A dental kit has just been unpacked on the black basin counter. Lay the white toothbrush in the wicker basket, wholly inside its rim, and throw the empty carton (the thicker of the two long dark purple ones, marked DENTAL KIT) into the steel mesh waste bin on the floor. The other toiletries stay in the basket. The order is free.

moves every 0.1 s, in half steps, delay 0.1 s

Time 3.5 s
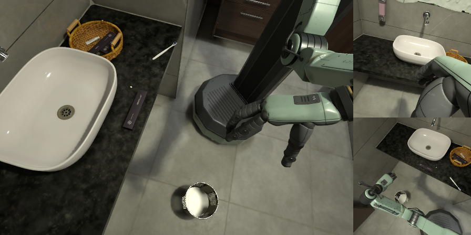C564 R558603282482592465411500545115t519487648i527625649m505626650r484626645e608603360

hold
Rm500498500
Ri497500500m500477498r500488501
Ri495500500m501448482r500451492
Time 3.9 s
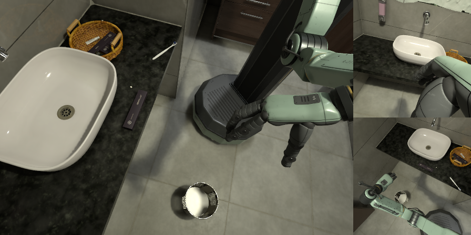C564 R558603282482592465411500545115t519487648i527625649m505624650r484626645e608603360

Ri493500499m502435455r502430465
Rm502452449r503439437
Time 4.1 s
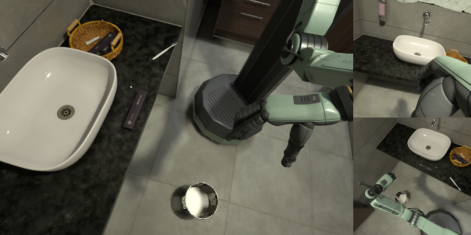C564 R558603282482592465411500545099t519487648i524624649m506587641r483593644e608603360

Rm502479463r504471444
Rm501495485
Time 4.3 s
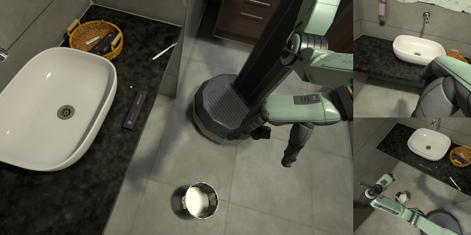C564 R558603282482592465411500545081t519487647i520621650m507554598r487548589e608603360

Rm501498492r500500491
Ri499500500m500500494
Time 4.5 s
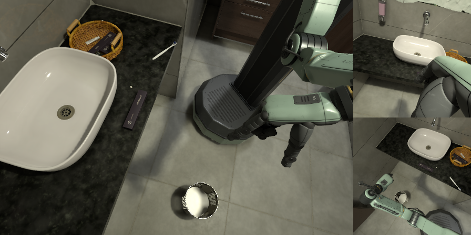C564 R558603282482592465411500545081t520487647i520621650m508553595r487549581e608603360

R495508516496496502500t500503501i500497500
R489522542489492504500t500507501i500494500
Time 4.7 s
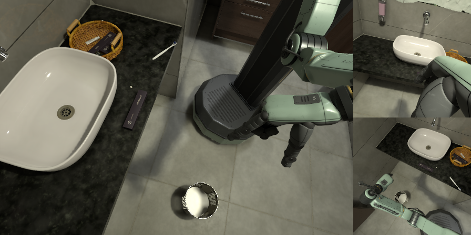C564 R558603283482592465410500544080t520487647i519620650m508552590r487548580e608603360

R480534565484490505500t500510501i500491500
R476540577481490506500t500511501i500491500
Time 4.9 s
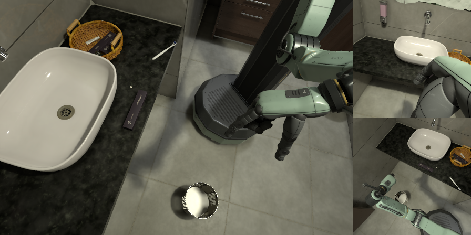C564 R557606288482590460409500541073t520492649i520615650m508553589r487548580e608608366

R474544583482490507500t500510500i500490500
R471548590486494505500t500511500i500489498
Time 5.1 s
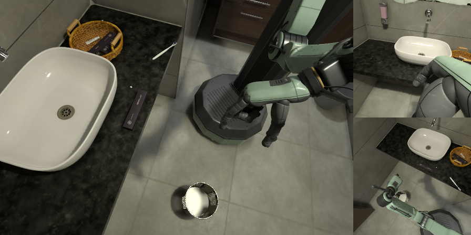C564 R554610297482586452407501537064t520499649i520609650m508553589r487548580e608616377

R468548593490496503500t500510500i500489492
R467548595496500502500t500509497i501490486
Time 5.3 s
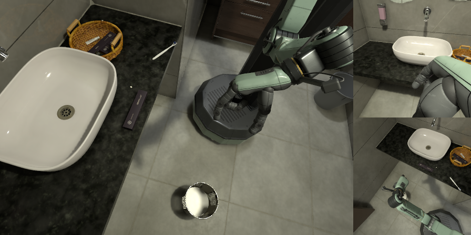C564 R550615307482583448406501535053t520505649i520601649m508553589r487548580e609623390

R465548594500506500500t500509491i502491483
R464546593504508498500t501510485i502491488
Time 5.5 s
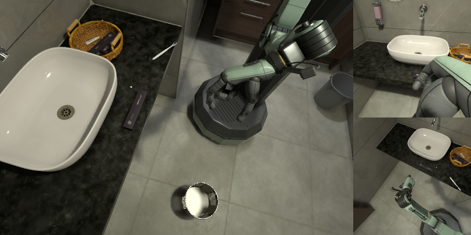C564 R546621317481583447406501535043t520511648i520594639m508553589r487548580e610628402

R464546593508510499500t502510482i502491494
R465546591510512497500t502509488i502490499
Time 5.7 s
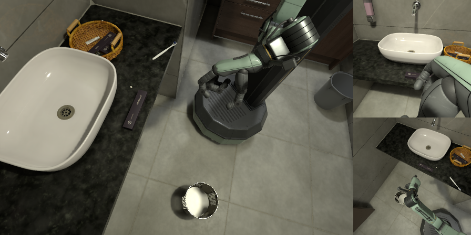C564 R541627330480584450408501539031t521520635i522587631m508553589r487548580e612631414

R465544591510512497500t501509494i501490500
R462544591510512497500t500509499i500495500
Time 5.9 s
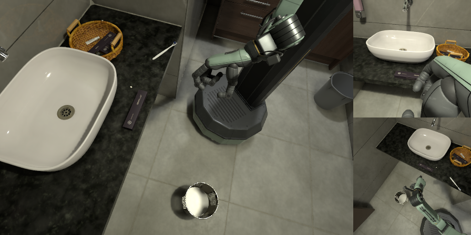C564 R539631338479586452409502542025t522524629i523582631m508553589r487548580e613631417

R462546591510512497500t500508500i500496500
R465546591510512497500
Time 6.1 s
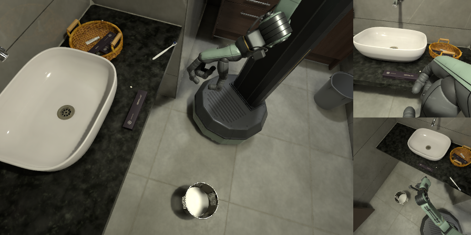C564 R534636348479587456411501546017t522529629i523579631m508553589r487548580e615632423

R464544593510512497500t500501500
R464544593510512497500t500501500
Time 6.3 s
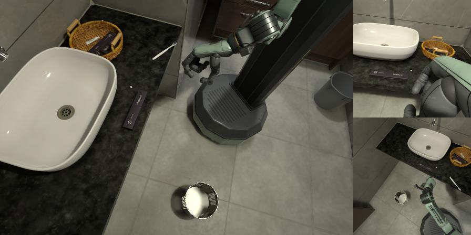C564 R530641359478589460413501550013t522533629i523577631m508553589r487548580e618632428

R464544593510512497500t500502500
R463544590510512497500t500500499
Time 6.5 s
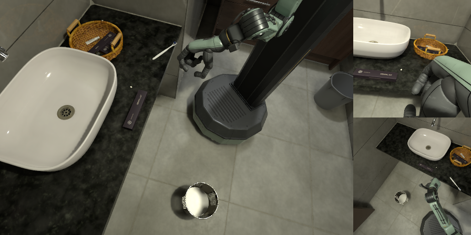C564 R526646369478591464415501553013t522533629i523577631m508553589r487548580e621632432

R463546590510512497500t500502499i500497499m500500499r500500498
R462546591510512497500i500499500m500500501r500500499
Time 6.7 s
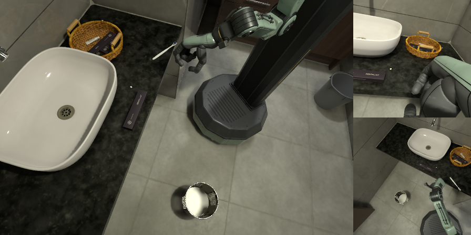C564 R521652382478592468418500558012t522534629i523576631m508553589r487548580e625632435

R462546591510512497500i500498499m500499500
R462544591510512500500t500501500i500501500m500500501r500500501
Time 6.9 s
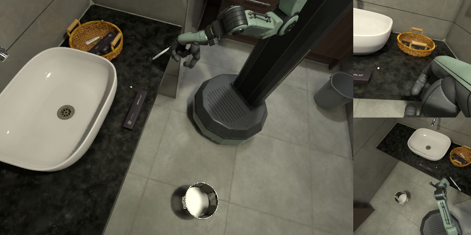C564 R518656390478593471420500560010t522535628i524576631m508553589r487548579e626632435

R464544593511512498500
R464544593510512497500
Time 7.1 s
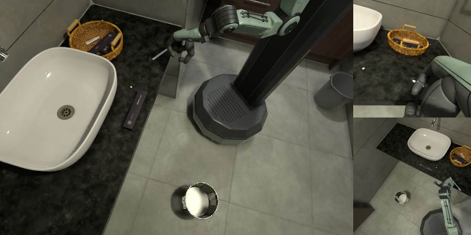C564 R514661400478594475423499563009t522536628i524576630m508552589r487548580e628632434

R462544591510512497500
R461546590511512498500
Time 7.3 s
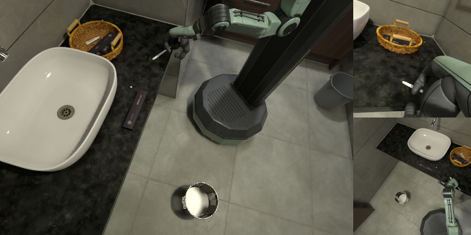C564 R509668414479596480426498567010t522536628i524576630m508553590r487548580e627632433

R464542583511512498500
R472530564508510499500
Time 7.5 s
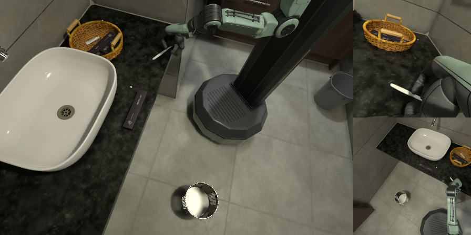C564 R506671421479596483428497569010t522536628i524576630m508553590r487548580e626632432

R482520544506506499500
R490510520
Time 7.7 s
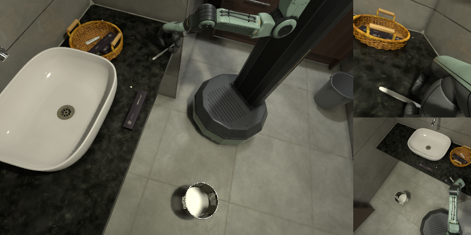C564 R504675428479597486430496571010t522536628i524576630m508553590r487548580e624632431

hold
hold
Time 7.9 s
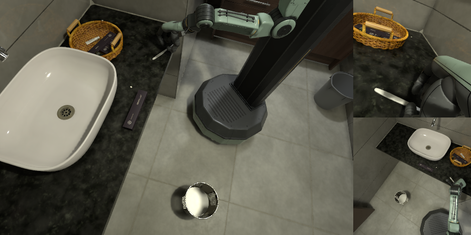C564 R503675429479597486430495572010t522536628i524576630m508553590r487548580e623632431

hold
R493518502
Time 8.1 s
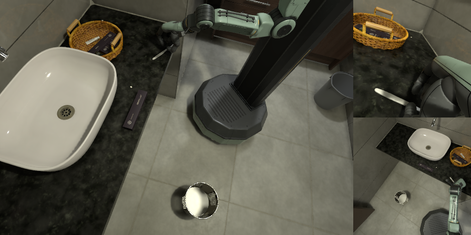C564 R503675429479597487430495572010t522536628i524576630m508553590r487548580e623632431

R488538506
R491538506
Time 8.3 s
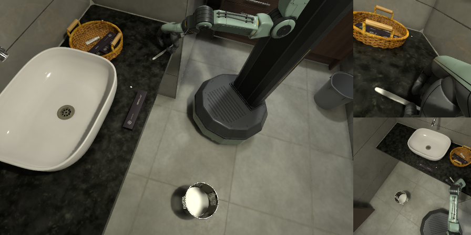C564 R501679430479597487431495572010t522536628i524576630m508553590r487548580e622632431

R496530502
R500516500
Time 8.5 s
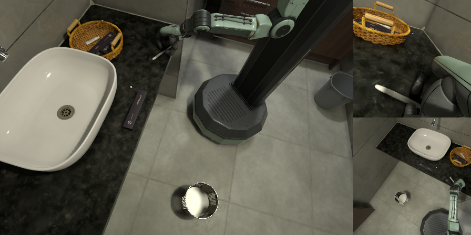C564 R501683430479597487431495572010t522536628i524576630m508553590r487548580e622632430

hold
Rt500500501
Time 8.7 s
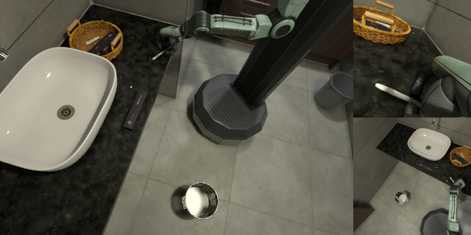C564 R501683430479597487431495572009t523536628i524576630m508553590r487548580e622632430

hold
Ri500498500
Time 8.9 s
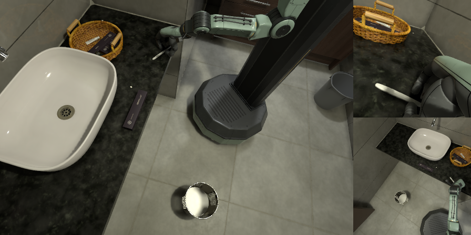C564 R501683430479597487431495572009t522536628i524576630m508553590r487548580e622632430

R501502498t500504501i501495500
hold
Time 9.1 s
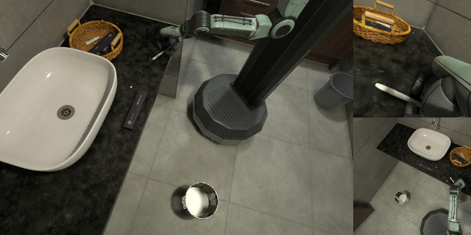C564 R501683430479597487431495572008t523537628i524576630m508553590r487548580e622632430

R500500500i501495500
Ri500495500
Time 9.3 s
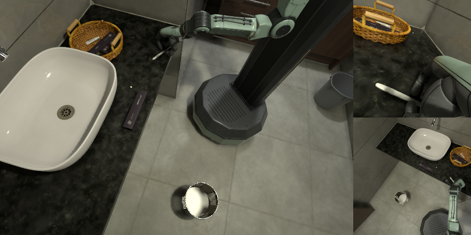C564 R501683430479597487431495572004t523539628i525572630m508553590r487548580e622632430

Rt500501500i500495500
Rt499502500i500495500
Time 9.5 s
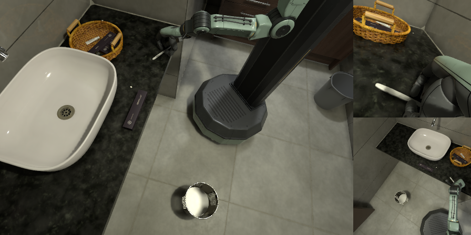C564 R501683430479597487431495572001t523540628i525568631m508553590r487548580e622632430

Rt499504500i500495500
Ri501495500
Rt500501500i500499499
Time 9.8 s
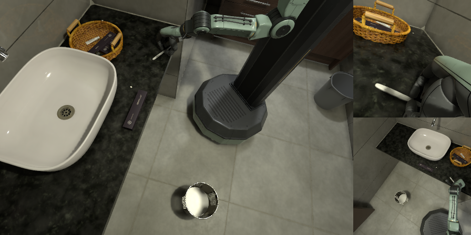C564 R501683430479597487431495572000t522541629i525566631m508553590r487548580e622632430

R502502501t501503498i501497497m500500498r500500498
Rt501504497i501496496m500499496r500500496
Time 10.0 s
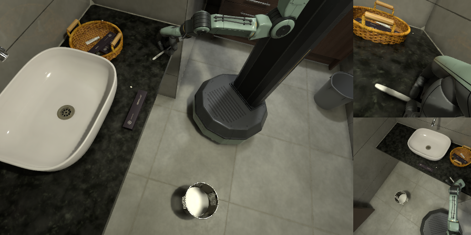C564 R501682430479597487431495572000t522541629i525566631m508553590r487548580e622632430

R500500500
Rt500506498i501494498m500500496r500500496
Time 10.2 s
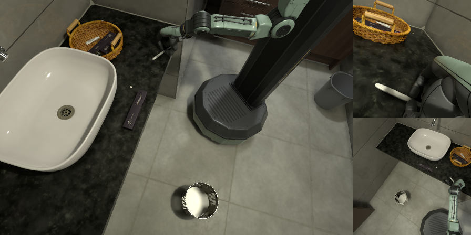C564 R501683430479597487431495572000t523541628i525566630m508552586r487549577e622632431

Ri501493497m500500496r500500497
Ri500494498m500500496r500500497
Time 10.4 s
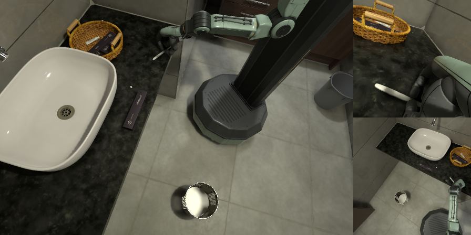C564 R501683430479597487431495572000t522541629i525566631m508552585r487549575e622632431

Rt500504498i500496498m500500496r500500497
R500498500t501503498i501497498m500500496r500501497
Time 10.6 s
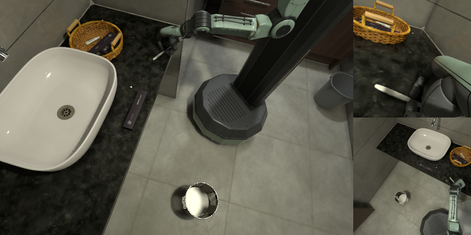C564 R501683430479597487431495572000t522541629i525566631m508552582r487549573e622632431

R497488500m500501498
R492474501
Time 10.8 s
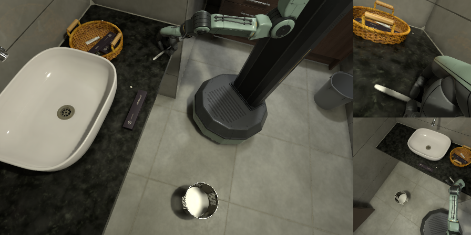C564 R501682430479597487431495572000t522541629i525566631m508552580r487549571e622632431

R470462500502500504500r500501500
R446456502502500507500
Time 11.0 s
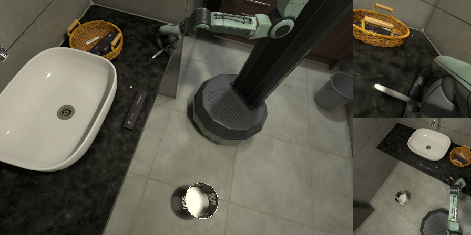C564 R500679430479597487431494572000t523541629i525566631m508553580r487550571e622632430

R425448504501500508500
R415444504503500510500
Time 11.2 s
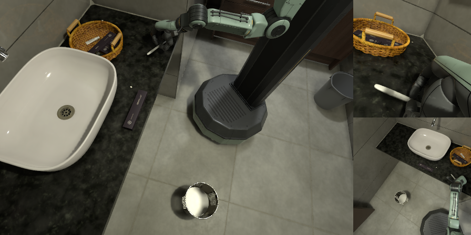C564 R492673430476596488431492572000t523541629i525566631m508553580r487550571e617632430

R411442506503500510500
R409442505502502511500
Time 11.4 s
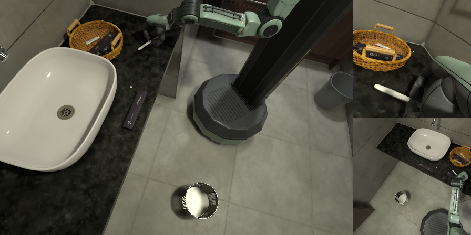C564 R480665431472595489431488571000t523541629i525566631m508553580r487550571e604631428

R405448504503500510500t500504498i500496498m500500501
R402456502502498507500t500505498m500500499
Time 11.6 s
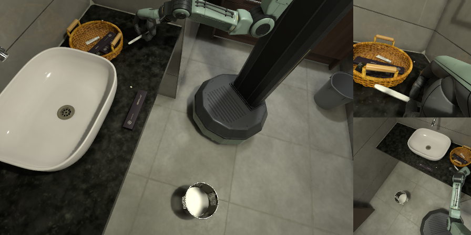C564 R472661432469594490432485572000t523541629i525566631m508553580r487550571e600630428

R396468503500498503500i501495498m500500498r500501498
R393482503498496499500t501506498i501495497m500501497
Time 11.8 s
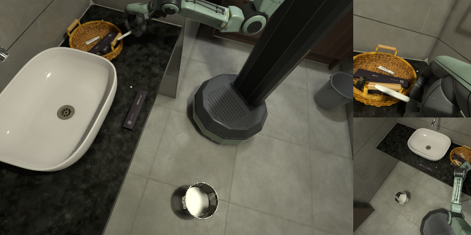C564 R460656432467594490432484571000t522541629i525566631m508553580r487550571e589628427

R399498502498494496500i501494497r499501497
R407510501498494493500t501507497m500501498
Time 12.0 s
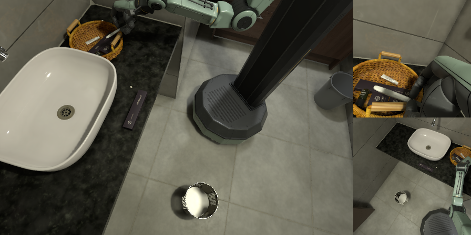C564 R449655432469594489430485570000t522541629i525566631m508554578r487551569e578623427

R420516500499494492500
R431520499499494492500
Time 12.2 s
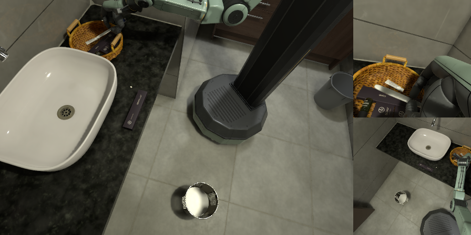C564 R439657432472595487428488568000t522541629i525566631m508554577r486552568e567618427

R438526499497494490500
R446524500496494492500
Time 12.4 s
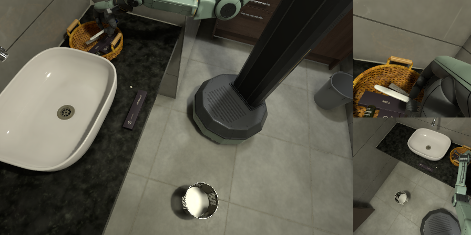C564 R432659432477596486426492567000t522541629i525566631m508554576r486552568e558612427

R458522499498496493500
R471518499499498494500
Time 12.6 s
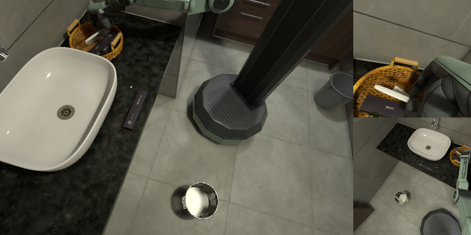C564 R426662432480597484424495565000t522541629i525566631m508554576r486552568e550605428

R486508499
hold
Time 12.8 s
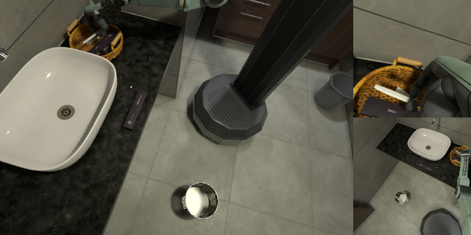C564 R423663432482597484424497565000t522541629i525566631m508554576r486552568e545600428

Rt501505498i501495497
Rt501503499i501497498m500500501
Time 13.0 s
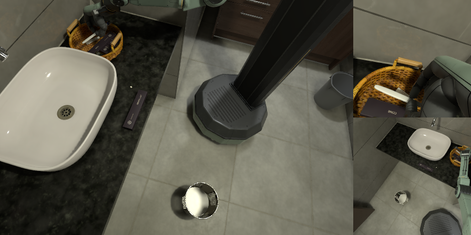C564 R423663432482597484424497565000t522541629i525566631m508554576r486552568e545600428

R500508500500496500500m500499502r501499502
R496528499500490500500m500499503r501499503
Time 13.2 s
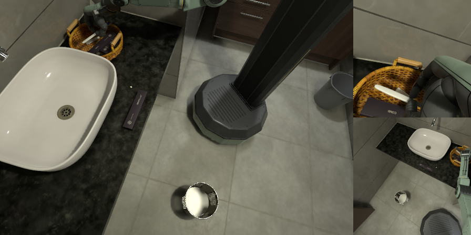C564 R423664432482597484423497564000t523541629i525566631m508554577r486551568e545600428

R494542498500486500500m500499503
R496546499500486500500t500504498i500496498
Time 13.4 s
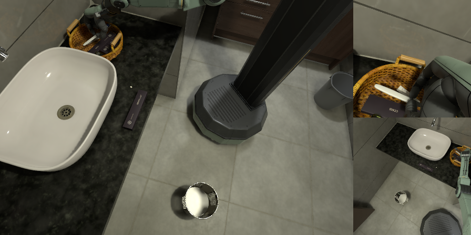C564 R422667432483597483421497561000t523541629i525566631m508553578r487551570e544599428

R496542499499490502500t500505498
R498536499499494502500m500500499r500500499
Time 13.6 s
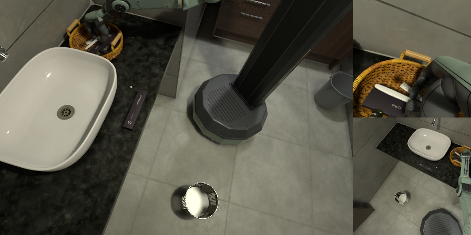C564 R422674432484597482417497556000t522541629i525566631m508553580r487551571e541596429

R500524500t501506497i501495497m500501497r499501498
R500512500t501505498
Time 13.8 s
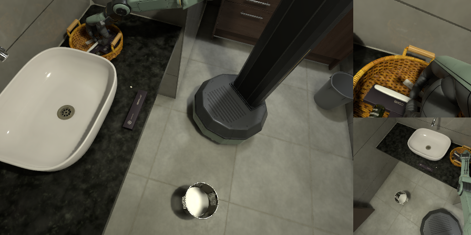C564 R422676431484597482417497555000t522541629i525566631m508553579r487551570e540595429

Rt501503498i501497498
Rm500500501r500499501
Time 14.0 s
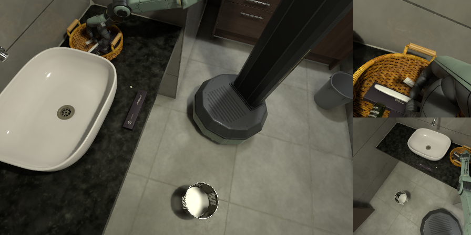C564 R422677432484597482417497555000t522541629i525566631m508554577r486551569e540594430

Rm500499502
Rt500502499i500498499
